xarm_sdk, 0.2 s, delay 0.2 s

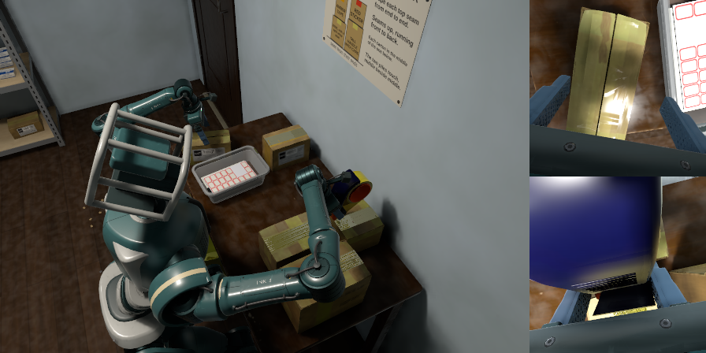R 541 -79 940, 48 0 -88, 0 -100 0, 58. L 314 491 893, 24 -11 -97, -33 -94 2, 103. Base. Camera 43 -683 1895, 28 63 -73, 91 -42 -2
right.set_servo_cartesian([540.9, -78.6, 939.9, 179.8, -28.8, 0.0])
right.set_gripper_position(445)
left.set_servo_cartesian([313.7, 490.6, 893.4, 178.7, -15.0, -18.8])
left.set_gripper_position(795)
base.move(0.0, 0.0, 0.0)

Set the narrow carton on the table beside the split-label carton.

right.set_servo_cartesian([540.8, -78.6, 940.7, 179.8, -29.0, 0.0])
right.set_gripper_position(370)
left.set_servo_cartesian([313.0, 505.9, 891.4, 179.6, -14.4, -17.0])
base.move(-0.2, 0.1, 0.0)
